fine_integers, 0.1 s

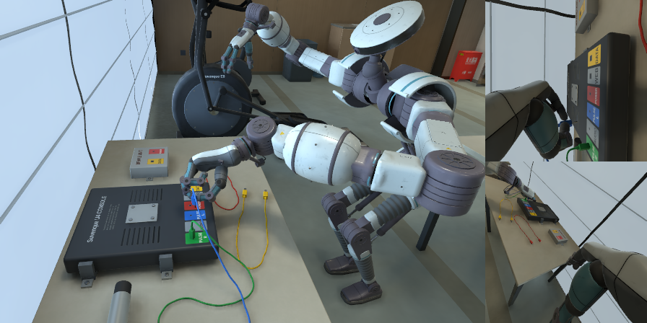R 603 -383 289, 0 0 -100, 87 50 0, 119, tips 21 -14 152, 30 130 154, 6 130 154. L 891 394 130, 48 64 -60, -84 54 -10, 0, tips 23 -43 134, 27 -69 136, 9 -56 79. Base. Camera 947 1106 635, -22 -85 -48, -97 22 5
60315,-38273,28867,15734,27176,-10,11900,2132,-1367,15188,2993,12964,15358,577,13029,15450,89054,39364,12997,-11305,19507,4384,0,2312,-4327,13375,2710,-6939,13622,871,-5592,7852,0,0,0

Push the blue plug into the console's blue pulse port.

60314,-38250,28939,15732,27173,9,11900,2125,-1353,15192,2996,12954,15362,572,13023,15453,90125,38629,13021,-10744,18932,4812,0,2747,-6281,12342,3113,-5129,12478,874,-5516,7911,20,17,-1
